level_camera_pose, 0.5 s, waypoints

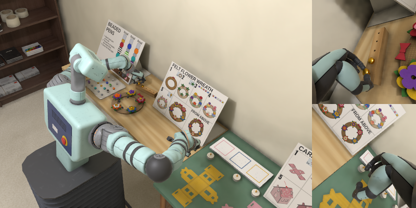R 173 1141 938, 1 100 1, 70 -1 72, 21, tips 13 16 91, 14 63 91, 5 37 62. L -110 1217 1566, 0 100 0, -98 0 -18, 6, tips 14 -25 90, 15 -50 92, 6 -36 60. Base. Camera 1253, 0 66 75, 100 0 0
R543785484501600501570499572021t500500500i500500500m500500500 L473804641500600500402500482006t500500500i500500500m500500500 B500500500

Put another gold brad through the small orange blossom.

R543785484501600500570499572021 L471796640500600500402500482004t500498499i500502499m500500499
